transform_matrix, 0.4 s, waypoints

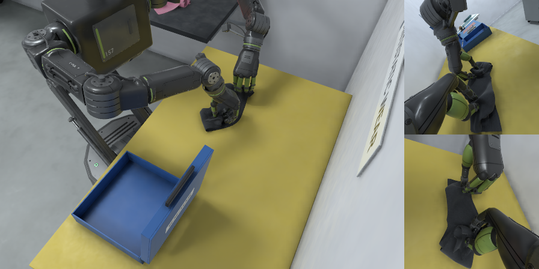R 463 95 27, -12 -21 -97, 51 82 -25, 12, tips 15 33 124, 21 60 125, 5 61 125, -13 62 123, -28 63 110. L 445 216 48, 7 -12 -99, -38 91 -14, 1, tips 16 -32 124, 21 -48 125, 6 -48 126, -12 -47 121, -28 -49 109. Base. Camera 921 -498 906, -40 44 -80, 74 67 0
right matrix: -0.849 0.514 -0.124 0.463 0.529 0.821 -0.214 0.095 -0.008 -0.247 -0.969 0.027; gripper: 0.012; thumb: 0.015 0.033 0.124; index: 0.021 0.060 0.125; middle: 0.005 0.061 0.125; ring: -0.013 0.062 0.123; little: -0.028 0.063 0.110
left matrix: -0.921 -0.384 0.065 0.445 -0.389 0.913 -0.123 0.216 -0.012 -0.139 -0.990 0.048; gripper: 0.001; thumb: 0.016 -0.032 0.124; index: 0.021 -0.048 0.125; middle: 0.006 -0.048 0.126; ring: -0.012 -0.047 0.121; little: -0.028 -0.049 0.109
base: 0.000 0.000 0.000

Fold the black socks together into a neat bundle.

right matrix: -0.849 0.515 -0.119 0.457 0.529 0.823 -0.207 0.083 -0.009 -0.239 -0.971 0.065; gripper: 0.032; thumb: 0.016 0.020 0.124; index: 0.021 0.071 0.126; middle: 0.004 0.071 0.126; ring: -0.012 0.071 0.122; little: -0.027 0.074 0.109
left matrix: -0.921 -0.384 0.064 0.445 -0.389 0.913 -0.124 0.214 -0.011 -0.139 -0.990 0.051; gripper: 0.000; thumb: 0.020 -0.068 0.107; index: 0.018 -0.028 0.114; middle: 0.005 -0.036 0.119; ring: -0.012 -0.046 0.121
